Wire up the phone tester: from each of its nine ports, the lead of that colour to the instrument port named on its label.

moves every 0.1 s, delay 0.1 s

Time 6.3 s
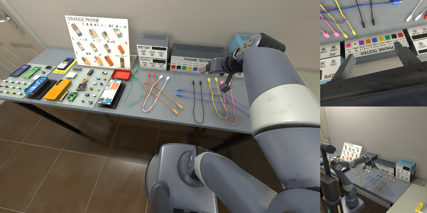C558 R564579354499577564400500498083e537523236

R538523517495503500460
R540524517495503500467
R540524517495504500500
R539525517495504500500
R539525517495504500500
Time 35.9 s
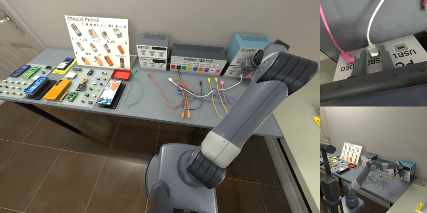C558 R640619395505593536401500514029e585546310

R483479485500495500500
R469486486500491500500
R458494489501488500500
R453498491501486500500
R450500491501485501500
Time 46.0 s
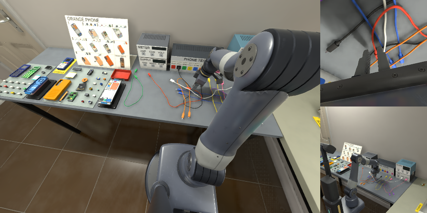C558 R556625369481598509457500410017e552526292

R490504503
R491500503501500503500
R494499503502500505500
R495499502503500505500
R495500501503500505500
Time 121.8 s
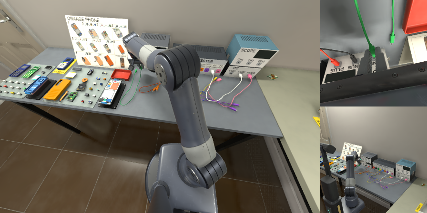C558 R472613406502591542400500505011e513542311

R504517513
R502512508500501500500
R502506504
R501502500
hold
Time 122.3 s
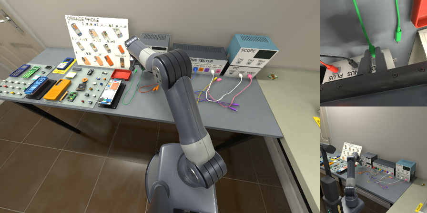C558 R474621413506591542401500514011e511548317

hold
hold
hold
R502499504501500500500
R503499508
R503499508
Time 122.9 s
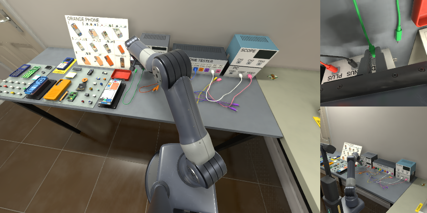C558 R474621414506590542401500514011e511549317

R502499506501501500500
R502499506
R502499507
R502499508
R502499510501499500500
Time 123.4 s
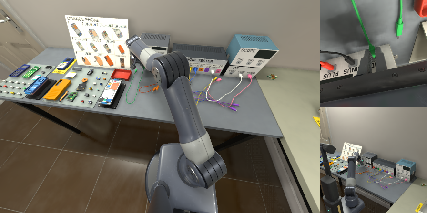C558 R475621418507590543401500515011e511552320

R502499511503499500500
R502499513504500500500
R502498513504500500500
R503498516505499500500
R502498517507499500500
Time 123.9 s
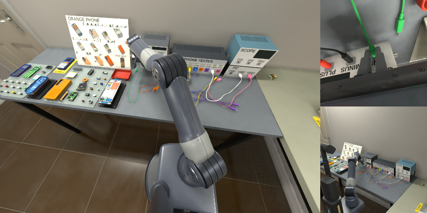C558 R475621421507590543401501515011e510555323

R502499516509499500500
R502499513507499501500
R502499510504500501500
R501499507502500501500
R501499504500500501500
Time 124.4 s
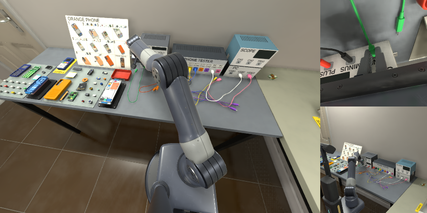C558 R475621421507589545401501515011e510554322

R501499502499500501500
R501499500499500501500
hold
hold
R501500500500500500513
hold
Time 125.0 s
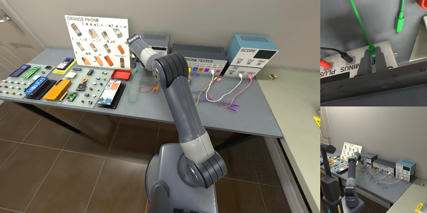C558 R475620420506590543401500515011e511554322

hold
hold
R501498499
R500493496
R500487492500499500506
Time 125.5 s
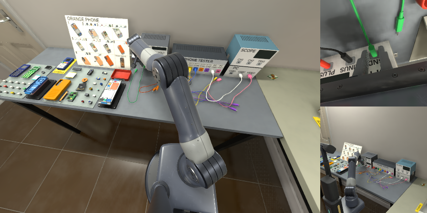C558 R475621421507590543401500515024e511554322

R500479486500497500500
R500474482500493500500
R503481480500484500500
R506491478499476500500
R508497478499472500500
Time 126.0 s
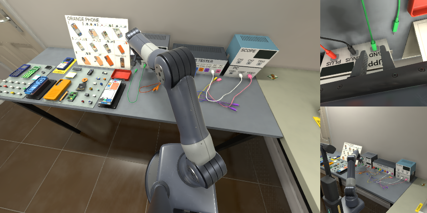C558 R475611413501590544400500501030e514545315

R507499478500469500500
R507500479500469501500
R507500480499469500500
R508500480499469500500
R508500479499469500500
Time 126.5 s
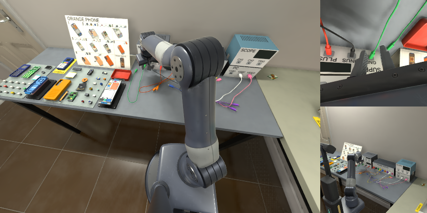C558 R478611402478590537415500448030e524535306

R509501478500469500500
R509500479500469500500
R508500480500469500500
R508500481500468500500
R509501484500469499500
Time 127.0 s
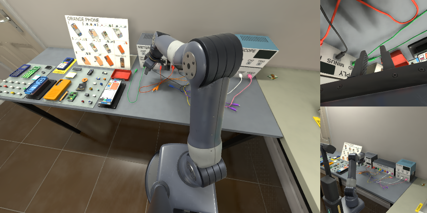C558 R482612391461590519457500410030e530533304

R510501485500469499500
R510501487499469500500
R510500489499468500500
R510500491500469500500
R510501492500469500500
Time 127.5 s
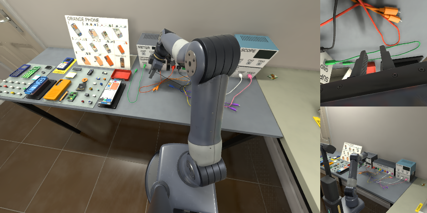C558 R487612384458590494515500401030e532535309

R510501492500469500500
R510500492500470500500
R511500492500470500500
R511500493500469500500
R511500493500469500500
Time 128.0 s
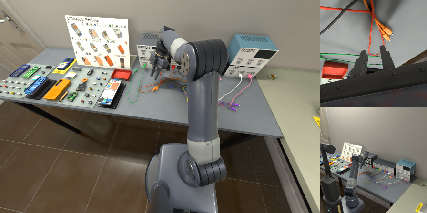C558 R492613380468591472566500425030e531541317

R511501493500470500500
R510500493500471500500
R509500494500474500500
R507500495500481500500
R505500496500488500500
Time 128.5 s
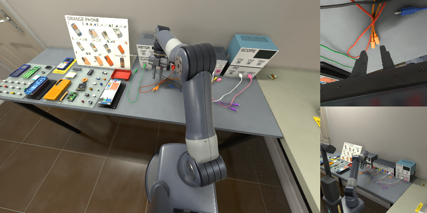C558 R498613377488591459596500471030e527545321

R503499498
hold
R501499499500500500500
hold
hold
R500499499500502500500
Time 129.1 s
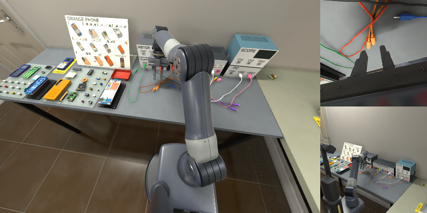C558 R499613376492590458598500482030e527546321

R500500498501504500500
R499500496501507500500
R497499495500511500500
R496499494500514500500
R496499493500515500500
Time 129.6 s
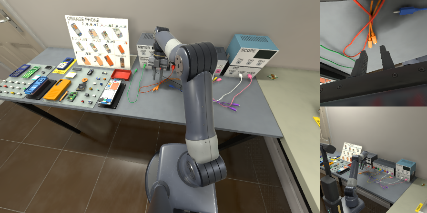C558 R498614375487591460595500469030e527544319

R497499493500514500500
R497499495501513500500
R498499496501509500500
R499499497500505500500
hold
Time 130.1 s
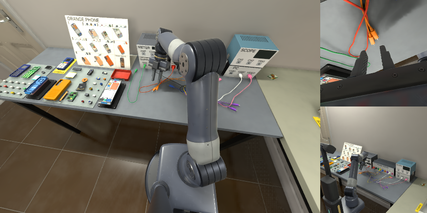C558 R496614372479591464586500449030e529540315

R501500499500501501500
R501499499
R501499499500500500500
R500499499500500500488
R501502495500498500500
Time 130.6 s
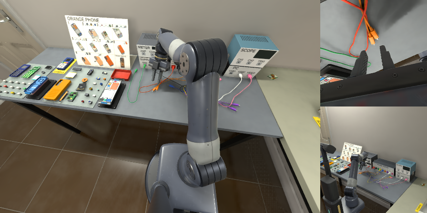C558 R496614372478591464585500447030e530539314

R502505490500495500500
R502509485500491500500
R502512481500488500500
R502514480500488500500
R502515482500490500500
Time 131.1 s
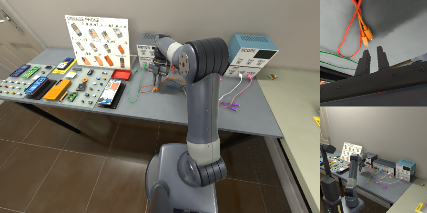C558 R496619365483591461592500460018e529538312

R501517488500494500500
R500517493
R501513501
R503507507
R502502511
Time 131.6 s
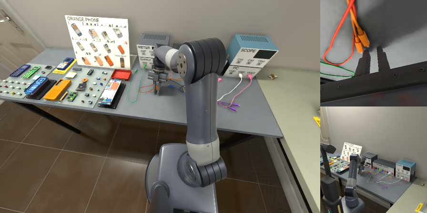C558 R496627362486591460594500467017e528538312

R501500512
R503500513
R505500512
R504499509
R503500506
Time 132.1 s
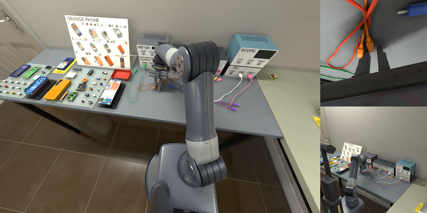C558 R498628369486591460594500467018e528542317

hold
hold
hold
R500499499501500500483
hold
hold
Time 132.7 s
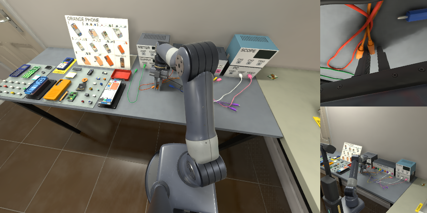C558 R498628370486591460594500467017e528543318

hold
hold
hold
R503499497
R506499494
R506499493
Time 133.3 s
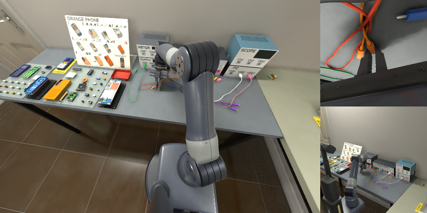C558 R499628369486591461594500467011e528543318

R505499493500500500510
R504499495500499500507
R502499498
R502499502500500500500
R502499505
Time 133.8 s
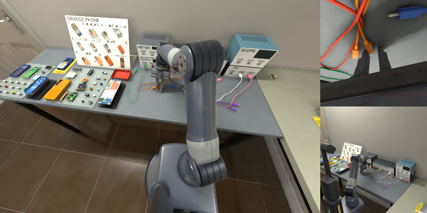C558 R500628368486591460595500468021e529541316

R503500506
R503500506
hold
R501499501
hold
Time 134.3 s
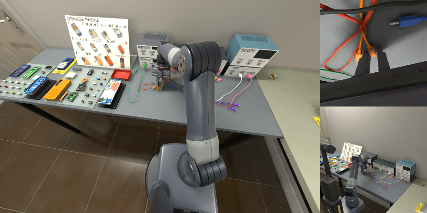C558 R501628370486591460595500468018e529543318

R501499499500500500483
hold
hold
hold
hold
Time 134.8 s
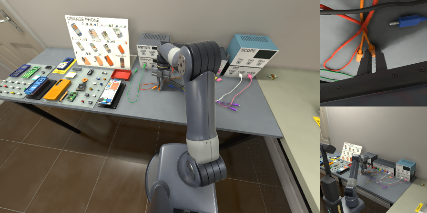C558 R501628370487591460595500468011e529543318

hold
R500493501500504500500
R499486503500509500500
R498476506500517500500
R496469508500524500500
R497472508500529500500
R499479507501531500500
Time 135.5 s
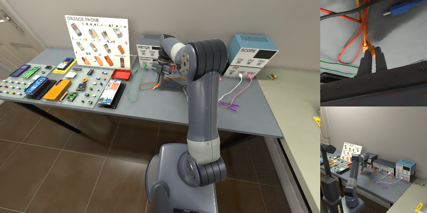C558 R500619373478591464584500446011e531540316

R500485506501532501500
R500489505500531501500
R501490505500531500500
R502489505500531500500
R501489505501532500500
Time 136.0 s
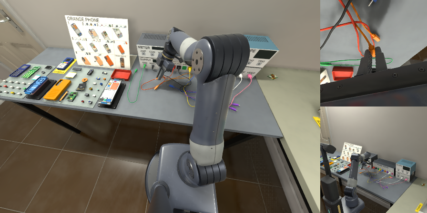C558 R500611377461591483540500408011e536533307

R501490505501531500500
R501490505500531500500
R502491505500531500500
R503491503500532500500
R503491501500532500500
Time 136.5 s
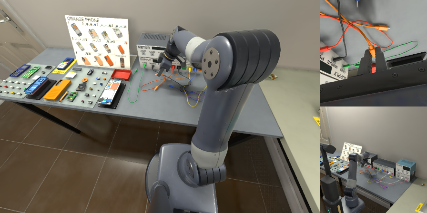C558 R500606380458591508482500402011e538527296

R505493498500532499500
R507496494500531499500
R508497492501531500500
R508497492501531500500
R508497492500532500500
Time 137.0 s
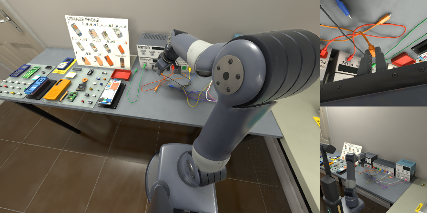C558 R503603379470591530430501429011e539523284

R508497492500531500500
R509497492500531500500
R510496491500532500500
R516497485500531501500
R523497478500528501500
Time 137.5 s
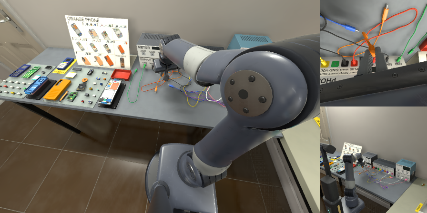C558 R507602374492591542402501480011e539521275

R531497471500522500500
R536497467500516500500
R538498466500512500500
R538498467499510500500
R540498469499509500500
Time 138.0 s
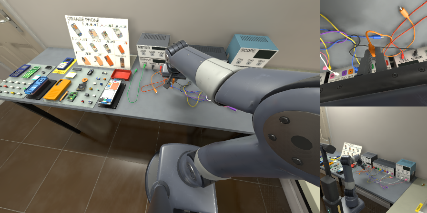C558 R523601360507590543402500518011e544519260

R543498473499507500500
R546498479500505499500
R547498485500504499500
R548497491
R550497496
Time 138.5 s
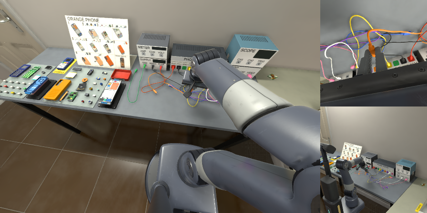C558 R547600346512590541404500529011e546521243

R550498500499499500500
R550498503500498500500
R551498505500498499500
R550497507500498499500
R549498511500497499500
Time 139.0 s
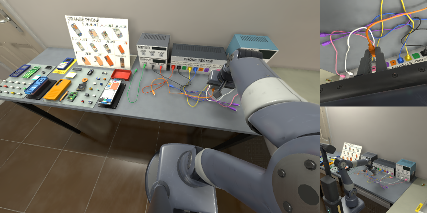C558 R573598346511591541404500527011e540520247

R548498514500497499500
R546499519500497500500
R544499525500497500500
R541500531500497499500
R538500535501497499500
